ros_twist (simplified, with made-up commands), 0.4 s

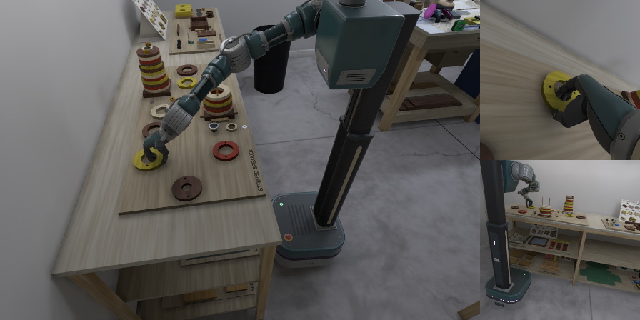R 683 108 892, 1 0 -100, 94 -33 1, 23, tips 15 30 123, 23 68 125, 6 67 124, -10 40 63, -21 39 57. Base. Camera 416 816 1584, -3 -70 -71, -100 6 -1

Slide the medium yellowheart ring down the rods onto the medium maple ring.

twist: {linear: {x: -0.003, y: -0.006, z: 0.064}, angular: {x: 0.00, y: 0.00, z: 0.00}}
gripper: {position: 0.008}
thumb: {thumb_x: 0.002, thumb_y: 0.003, thumb_z: 0.000}
index: {index_x: 0.000, index_y: -0.004, index_z: 0.000}
middle: {middle_x: -0.001, middle_y: -0.004, middle_z: 0.000}
ring: {ring_x: 0.000, ring_y: 0.001, ring_z: -0.008}
little: {little_x: 0.000, little_y: 0.003, little_z: -0.007}
cmd_vel: {linear: {x: 0.000, y: 0.000}, angular: {z: 0.000}}
